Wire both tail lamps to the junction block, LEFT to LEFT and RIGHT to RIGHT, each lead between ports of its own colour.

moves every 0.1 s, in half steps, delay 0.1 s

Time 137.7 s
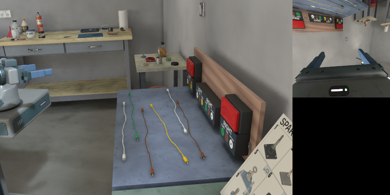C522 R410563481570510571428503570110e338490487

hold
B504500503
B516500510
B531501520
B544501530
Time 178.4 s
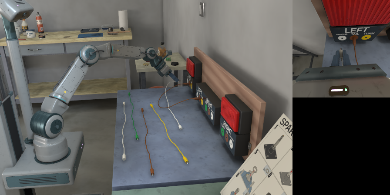C522 R545630639570571508512500401010e427579592

R514502500
R510502500500502500500
hold
hold
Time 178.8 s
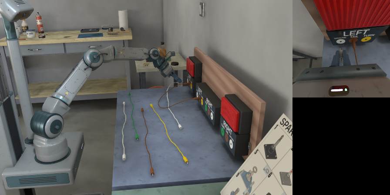C522 R548631639570571505507500400010e430583594

hold
R504498501
R510496500
R516496499
R520494499
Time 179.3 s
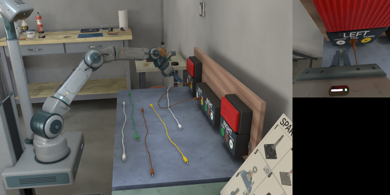C522 R550631639570571505507500400010e431584594

R520496499
R517498500
R516498501
R518500503499500497500
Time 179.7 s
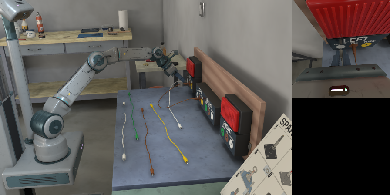C522 R553630639570571505507500400010e435587593

R519500501501500496500
R524500500502500494500
R526498501502498494500
R528498502
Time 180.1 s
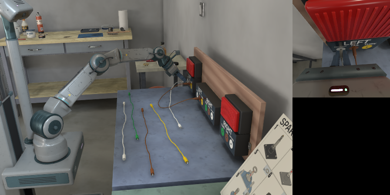C522 R555630639570571504506500400010e438590593

R523498502
R522498500
hold
hold
R513500499501498496500
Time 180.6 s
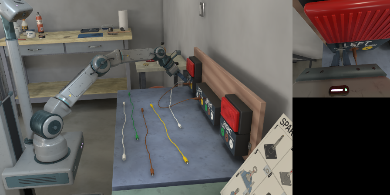C522 R556630639570571504506500400010e439591593

R504502498501498498500
R499502497
R497502498500500500500
hold
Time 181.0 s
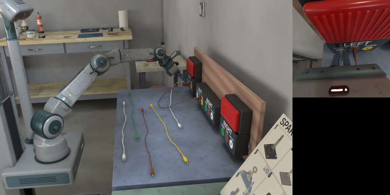C522 R556630639570571505507500400010e438590592

hold
R501502496499500502516
R501502498500500500500
hold
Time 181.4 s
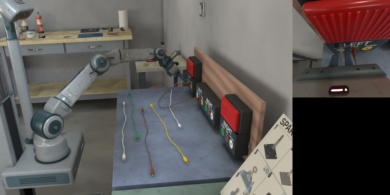C522 R556631638570571505507500400026e438589592

hold
hold
hold
hold
hold
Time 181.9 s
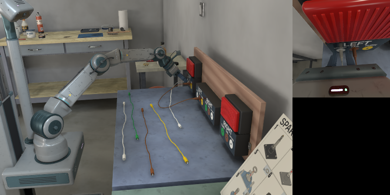C522 R556631639570571505507500400026e438589592

R495490497500502500500
R489482492500506500500
R482474477500514500500
R479476456500522500500
R479484429500528500500e462472505
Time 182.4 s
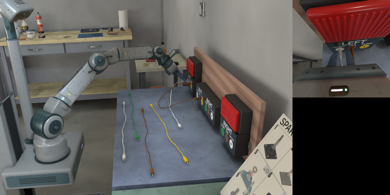C522 R554628637570571502502500400026e436587593

R480498406499534502500
R481506394499536502500
R483510388499536502500
R482510390501536503500
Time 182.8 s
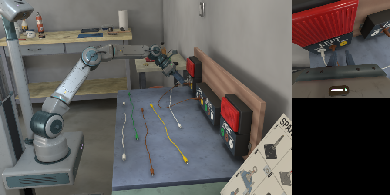C522 R550626618569571485479500402026e428581593

R483510391499538502500
R480508391500538500500
R480510391499536502500
R482510390501536503500
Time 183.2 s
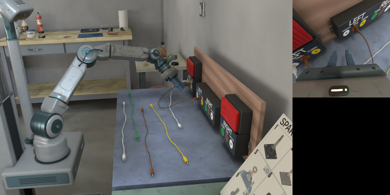C522 R546628594561572468453501412026e424578592

R482510393501536503500
R480508391500536500500e507504500
R479508390500538500500
R479510393499538502500
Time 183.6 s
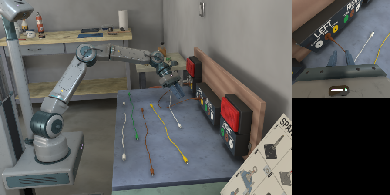C522 R541630570550573453431500428026e425577591

R479510393501536503500
R478510395502536501500
R478510395500536500500
R483508408500536500500
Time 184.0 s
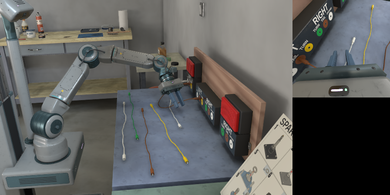C522 R536632547534574442414500449026e429578588

R486506425502536501500
R491504450500536500500
R497502476500534500500
R500500493499524502500
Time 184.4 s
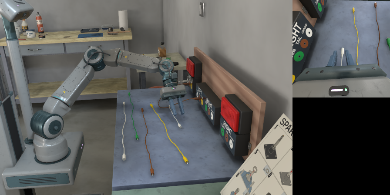C522 R533634530517574435403500475026e437581586

R502500497499516502500
R502500501500508500500
hold
hold
